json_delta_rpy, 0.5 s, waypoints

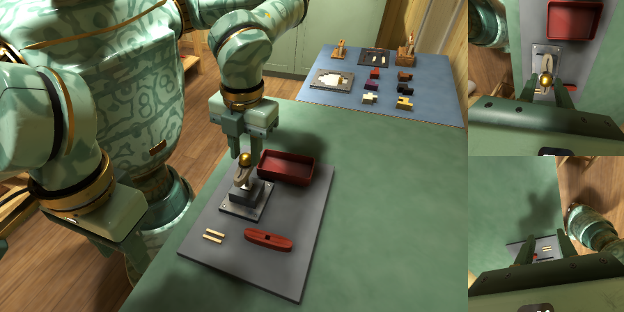R 477 -283 1045, 0 0 -100, -97 -23 0, 44. L 471 -12 1004, 0 0 -100, 100 10 0, 34. Base. Camera 715 -331 1368, -48 56 -67, 79 60 -6

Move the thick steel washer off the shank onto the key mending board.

{"right": {"position": {"x": 0.2, "y": 0.3, "z": 0.2}}, "left": {"position": {"x": 0.3, "y": -0.2, "z": -0.8}, "rotation": {"roll": 0.3, "pitch": 0.2, "yaw": -69.0}}}
